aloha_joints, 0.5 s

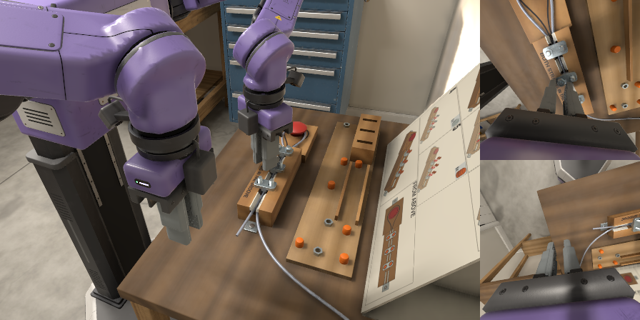R joints 159 54 26 121 -35 -88 68, 418 -277 142, -1 0 -100, 1 100 0, 18. L joints 105 17 75 103 -51 -93 -10, 420 -15 62, 0 0 -100, 87 -50 0, 18. Torso joints 706. Base. Camera 623 -520 472, -36 71 -60, 91 42 -5
[1.831, 0.302, 1.316, 1.793, -0.882, -1.616, -0.176, 0.19, 2.781, 0.945, 0.445, 2.120, -0.604, -1.538, 1.190, 0.19, 0.706, 0.000, 0.000, 0.000]

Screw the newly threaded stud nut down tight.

[1.682, 0.359, 1.458, 1.835, -0.940, -1.778, -0.969, 0.00, 2.780, 0.946, 0.445, 2.121, -0.606, -1.536, 1.190, 0.19, 0.707, 0.000, 0.000, 0.000]
